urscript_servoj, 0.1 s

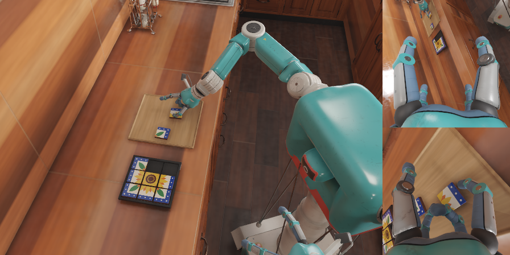R joints 37 92 -40 123 51 -68 -103, 478 -470 40, 60 -26 -76, -69 31 -65, 46, tips 0 -76 122, 37 0 124, 0 -17 79, -36 0 124. L joints 79 64 -13 83 -61 104 -142, 444 267 376, 14 -73 -67, -92 16 -37, 126, tips 0 73 123, 73 0 123, 0 -73 123, -73 0 123. Torso joints 419. Base. Camera 687 465 1076, -18 -61 -77, -96 28 0
servoj([0.6490, 1.6107, -0.7009, 2.1488, 0.8863, -1.1817, -1.8004]) # right
rq_move(163) # right
set_thumb([0.000, -0.076, 0.122]) # right
set_index([0.037, 0.000, 0.124]) # right
set_middle([0.000, -0.017, 0.079]) # right
set_ring([-0.036, 0.000, 0.124]) # right
servoj([1.3857, 1.1242, -0.2262, 1.4556, -1.0633, 1.8239, -2.4835]) # left
rq_move(0) # left
set_thumb([0.000, 0.073, 0.123]) # left
set_index([0.073, 0.000, 0.123]) # left
set_middle([0.000, -0.073, 0.123]) # left
set_ring([-0.073, 0.000, 0.123]) # left
set_torso([0.419])
set_base([0.000, 0.000, 0.0000])

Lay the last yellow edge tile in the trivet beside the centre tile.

servoj([0.6488, 1.5980, -0.7058, 2.1530, 0.8729, -1.1906, -1.7913]) # right
rq_move(162) # right
set_thumb([0.000, -0.077, 0.122]) # right
set_base([0.000, 0.000, -0.0001])
